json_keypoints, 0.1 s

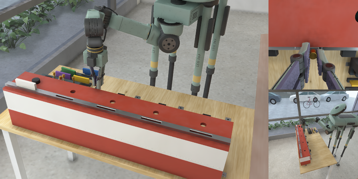R 710 -76 989, 0 1 -100, 22 -98 -1, 12. Base. Camera 1514 627 1679, -69 -45 -56, -55 83 2
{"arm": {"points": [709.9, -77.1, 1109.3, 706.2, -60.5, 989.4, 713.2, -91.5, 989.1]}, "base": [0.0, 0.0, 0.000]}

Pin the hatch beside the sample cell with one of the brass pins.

{"arm": {"points": [709.8, -77.1, 1102.1, 707.5, -66.2, 982.2, 711.9, -85.7, 982.0]}, "base": [-0.1, -0.1, 0.000]}
